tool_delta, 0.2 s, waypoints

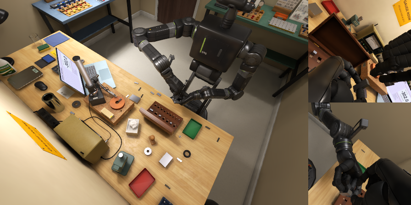R 161 716 543, 1 100 5, 87 2 -49, 10, tips 15 29 124, 16 65 125, 6 43 74, -10 40 66, -21 39 60. L 158 770 556, -90 0 44, 42 -31 85, 3, tips 17 -34 106, 18 -57 108, 7 -45 63, -10 -43 56, -22 -42 51. Base. Camera 1712, 4 84 54, 100 -4 0

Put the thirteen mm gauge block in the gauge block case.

R500500500500500500501t500500500i500500500m500500500l501500499 L500499500500500500497t500495498i501507496m500500500r500501500l500500500 B500500500
